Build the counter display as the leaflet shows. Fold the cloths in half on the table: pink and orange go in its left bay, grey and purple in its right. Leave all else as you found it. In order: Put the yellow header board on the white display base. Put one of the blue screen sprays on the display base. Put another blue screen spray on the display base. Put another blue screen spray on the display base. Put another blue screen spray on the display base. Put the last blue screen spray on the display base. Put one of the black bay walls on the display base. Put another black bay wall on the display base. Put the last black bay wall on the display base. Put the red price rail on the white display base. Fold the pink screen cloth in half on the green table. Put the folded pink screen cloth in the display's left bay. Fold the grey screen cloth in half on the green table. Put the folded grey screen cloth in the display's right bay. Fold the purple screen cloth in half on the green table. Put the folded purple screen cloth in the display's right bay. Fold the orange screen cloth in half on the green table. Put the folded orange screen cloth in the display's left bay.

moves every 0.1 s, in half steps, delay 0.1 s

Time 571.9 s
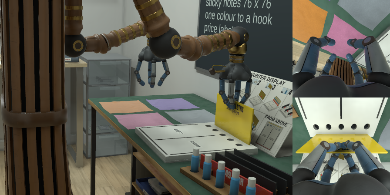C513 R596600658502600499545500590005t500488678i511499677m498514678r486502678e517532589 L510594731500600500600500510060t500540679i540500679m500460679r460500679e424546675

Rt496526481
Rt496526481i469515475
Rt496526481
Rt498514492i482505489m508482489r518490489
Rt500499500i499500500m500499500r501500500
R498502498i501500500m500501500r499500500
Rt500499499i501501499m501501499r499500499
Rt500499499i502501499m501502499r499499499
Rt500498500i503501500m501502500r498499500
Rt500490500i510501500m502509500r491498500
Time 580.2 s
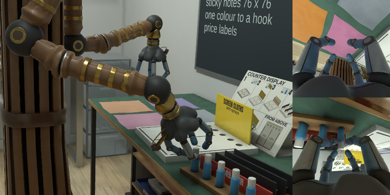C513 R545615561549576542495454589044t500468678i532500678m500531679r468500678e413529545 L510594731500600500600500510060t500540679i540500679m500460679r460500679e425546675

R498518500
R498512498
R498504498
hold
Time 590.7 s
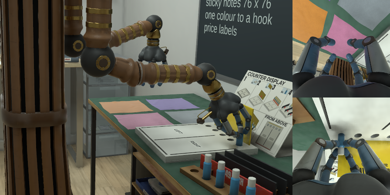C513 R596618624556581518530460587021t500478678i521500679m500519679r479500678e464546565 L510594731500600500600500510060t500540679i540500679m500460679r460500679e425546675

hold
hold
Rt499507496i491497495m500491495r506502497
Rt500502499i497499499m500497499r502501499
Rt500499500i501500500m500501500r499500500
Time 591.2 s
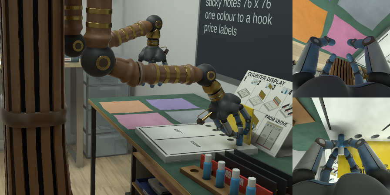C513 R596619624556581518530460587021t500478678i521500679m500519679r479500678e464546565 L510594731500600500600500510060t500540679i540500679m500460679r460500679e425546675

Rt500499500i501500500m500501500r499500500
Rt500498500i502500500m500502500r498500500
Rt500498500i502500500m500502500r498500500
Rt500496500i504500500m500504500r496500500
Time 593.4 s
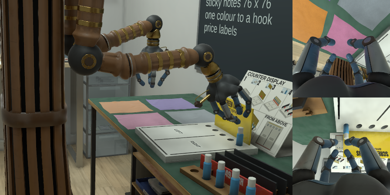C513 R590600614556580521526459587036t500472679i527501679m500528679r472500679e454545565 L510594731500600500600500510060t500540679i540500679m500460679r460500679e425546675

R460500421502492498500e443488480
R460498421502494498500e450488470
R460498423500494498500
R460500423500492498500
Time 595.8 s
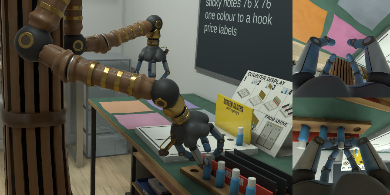C513 R553616548553576537504454589036t500472679i527501679m500528679r472500679e420533546 L510594731500600500600500510060t500540679i540500679m500460679r460500679e425546675

R498516500e505504508
R498510500
R498506500
R498502500
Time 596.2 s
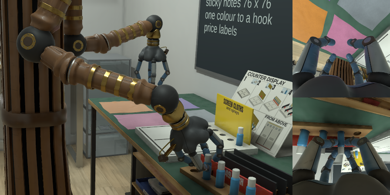C513 R553619547553576537504454589036t500472679i527501679m500528679r472500679e420533547 L510594731500600500600500510060t500540679i540500679m500460679r460500679e425546675

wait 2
Rt500504500i495499499m500494499r504500500
Ri495499499
Rt500505500i495500500m500494500r504500500
Rt500505500i496500500m500495500r505500500
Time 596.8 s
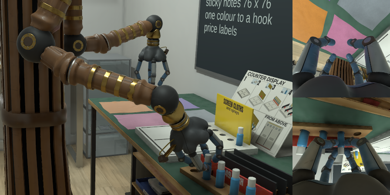C513 R553619547553577537504454589029t500475679i524500678m500524679r475500679e421533547 L510594731500600500600500510060t500540679i540500679m500460679r460500679e425546675

Rt500502500i496500500m500495500r505500500
Ri499500500m500498499r501500500
Rt500504497i495500497m500494496r504500497
Rt500507496i491500495m500490494r509500495
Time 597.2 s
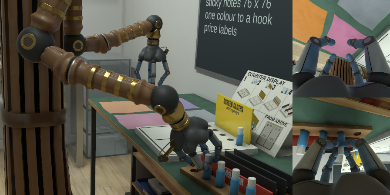C513 R553619547553577537504454589025t500477679i522500679m500522680r477500680e420533547 L510594731500600500600500510060t500540679i540500679m500460679r460500679e425546675

Rt500509496i488500494m500487494r512500494
Rm500488494
Rr510500495
Rt500508496
hold
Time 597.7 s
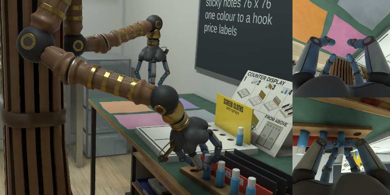C513 R553619547552577537504454589022t500478679i521500678m500520678r479500678e420533547 L510594731500600500600500510060t500540679i540500679m500460679r460500679e425546675

hold
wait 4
R498490500500500498500
R498480500
R498470500i489499494m500489495r510501495
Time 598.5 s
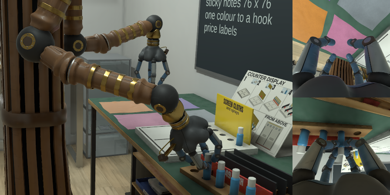C513 R553618547553577537504455589022t500478679i521500678m500520678r479500678e420533547 L510594731500600500600500510060t500540679i540500679m500460679r460500679e425546675

R498462500
R498454500i492498496m499491496
R498446502i495499498m498492496r508502496
R501442508500500500500m497493496
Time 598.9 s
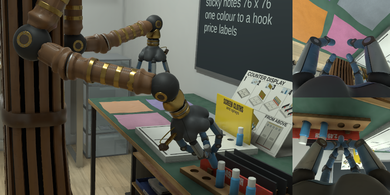C513 R553609548553577537504455589016t500481677i517500676m501517677r481499677e418532547 L510594731500600500600500510060t500540679i540500679m500460679r460500679e425546675

R506446521
R511462537500502500500
R516478553500504500500
R521490564500506500500
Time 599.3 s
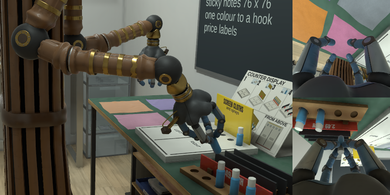C513 R555599554553577536505455589016t500481677i517500677m501517677r481499677e417531548 L510594731500600500600500510060t500540679i540500679m500460679r460500679e425546675

R525498570500506502500e512506495
R524500574500506500500m496492496r509503496e517508493
R522500574498506500500
R523498572498506500500
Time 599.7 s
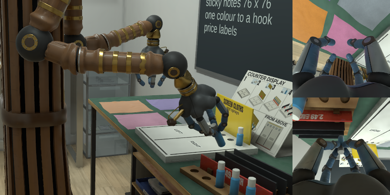C513 R561599569554577533510455589016t500481677i517500677m501517677r481499677e419533548 L510594731500600500600500510060t500540679i540500679m500460679r460500679e425546675

R523498572500506502500
R524500574500506502500
R524500574498506500500
R523500572498506500500
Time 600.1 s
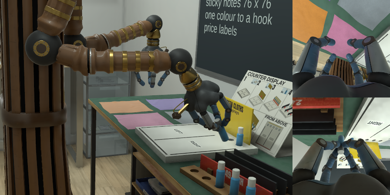C513 R568599586555578529515457589016t500481677i517500677m501518677r481499678e425536553 L510594731500600500600500510060t500540679i540500679m500460679r460500679e425546675

R523500572500506502500i496499498m495492496r509503495
R523498572500506502500
R525498572500506500500
R523500572500506500500
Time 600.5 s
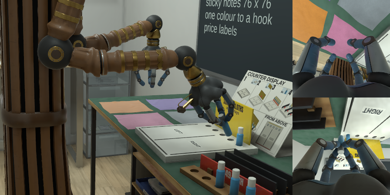C513 R573599602555579526520458588016t500481677i517500677m500518678r481499677e433540557 L510594731500600500600500510060t500540679i540500679m500460679r460500679e425546675

R523500572498506502500t500503498i497499498m495493496r509504495
R523500572498506502500t500504498i496499498m495492495r510504494
R525498572500506500500t500503498i497498499m495493496r509504495
R525500572500506500500t500504498i496498498m495491495r510504494
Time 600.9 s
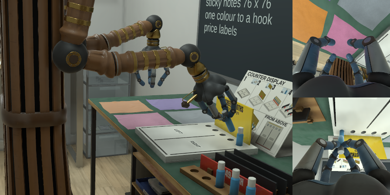C513 R579600618556580522524459588016t500481677i517500676m500518677r481500677e443543561 L510594731500600500600500510060t500540679i540500679m500460679r460500679e425546675

R523500572500506502500
R523504568500504502500i497499498m496493496r508503495
R522512558500504500500i495500498m497492496r509503496
R519524540500504500500
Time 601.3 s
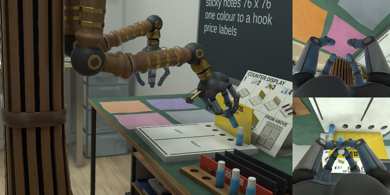C513 R586601634556581519529460587016t500481677i518499677m499518677r481500676e456545564 L510594731500600500600500510060t500540679i540500679m500460679r460500679e425546675

R514534523
R511538511i495500497
R508534505
R504526500
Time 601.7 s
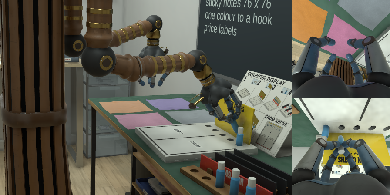C513 R589609639556581518530460587016t500481677i517500677m499518677r481500677e464546566 L510594731500600500600500510060t500540679i540500679m500460679r460500679e425546675

R504518500t500503499i497500499m497493497r507502496
R502508500t500502499i499500499m498494497r506502496
Ri499500500
hold
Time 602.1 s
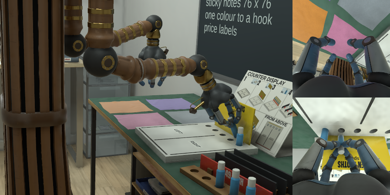C513 R590612639556581518530460587017t500481677i518500677m499518678r481500677e466546566 L510594731500600500600500510060t500540679i540500679m500460679r460500679e425546675

Rr506502497
hold
R500500498
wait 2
R494496498
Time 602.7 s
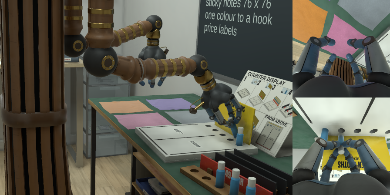C513 R590613639556581518530460587017t500481677i518500677m499518678r481501677e466546566 L510594731500600500600500510060t500540679i540500679m500460679r460500679e425546675

R488496495
R483494493
R477494490t500502499
R471492488500500502500m499494497
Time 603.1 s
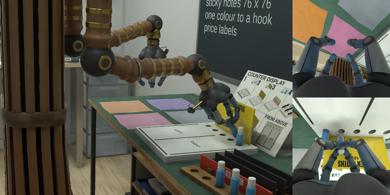C513 R588612638556581518530460586017t500481677i518500677m499518678r481501677e463546566 L510594731500600500600500510060t500540679i540500679m500460679r460500679e425546675

R469492486i498501499
R471494486497500508500
R475498488495500514500
R481498489495500516500i497501498m498493496r506501497
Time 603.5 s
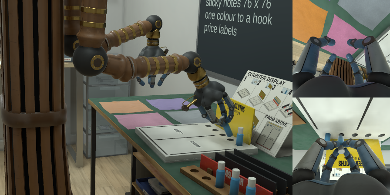C513 R581611635552583517531462587017t500481677i518500677m500518678r481501677e458545564 L510594731500600500600500510060t500540679i540500679m500460679r460500679e425546675

R481498489495500518500t500503499i496501498m498492496r507501497
R483498491497500518500t500504498i495501497m498491495r508501496
R483498491495500518500i494501497
R481498491495500518500
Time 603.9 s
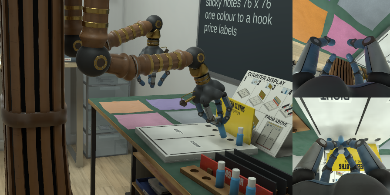C513 R577611633541590515536469588016t500481677i518500677m499518677r481500677e460545565 L510594731500600500600500510060t500540679i540500679m500460679r460500679e425546675

R483498491495500518500m499491495
R483500491495500520500
R483500491495500520500
R485498491497500518500
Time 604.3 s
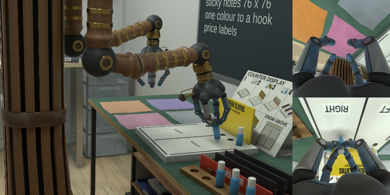C513 R572611632528595511539478589016t500481677i518500677m499518677r481500677e465546566 L510594731500600500600500510060t500540679i540500679m500460679r460500679e425546675

R487498491497500514500
R488500493497500512500
R490500493497500510500
R492498495497500508500
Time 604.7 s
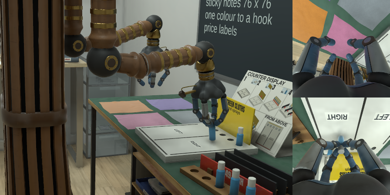C513 R569611630519598509541484590016t500481677i518500677m499518677r481500677e468546567 L510594731500600500600500510060t500540679i540500679m500460679r460500679e425546675

R494498496498500506500
hold
hold
hold
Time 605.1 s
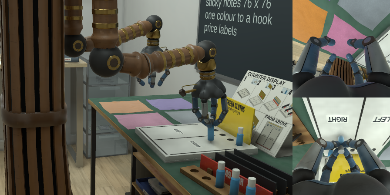C513 R568611629515599508542487590016t500481677i518500677m499518677r481500677e470546567 L510594731500600500600500510060t500540679i540500679m500460679r460500679e425546675

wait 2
R498500500500500502500
hold
R500500500500500502500
R502500500498500504500
R502500500498500504500
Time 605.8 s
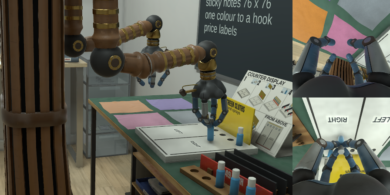C513 R568612630514599507542487590016t500481677i518500677m499518677r481500677e471546567 L510594731500600500600500510060t500540679i540500679m500460679r460500679e425546675

R502500500498500504500m500491496
R502502500498500506500
R504502502498500506500
R502502500498500504500m499491495
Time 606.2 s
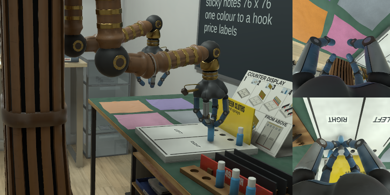C513 R569612630510599505543491590016t500481677i518500677m500518678r482500677e475546568 L510594731500600500600500510060t500540679i540500679m500460679r460500679e425546675

R500502500498500502500
R500504500
hold
R498500498
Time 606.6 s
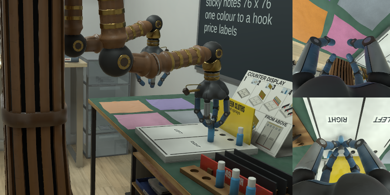C513 R570613630508600504543493590016t500481677i518500677m500517677r482500677e478545569 L510594731500600500600500510060t500540679i540500679m500460679r460500679e425546675

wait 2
Rt500503498i496501498m500494497r506501497
Rt500501499i499500499m500498499r502500499
Rt500499500i501500500m500501500r499500500
Rt500499500i501500500m500501500
Rt500498500i502500500m500502500r498500500
Rt500497500i503500500m500502500r497500500
Rt500496500i504500500m500504500r495500500
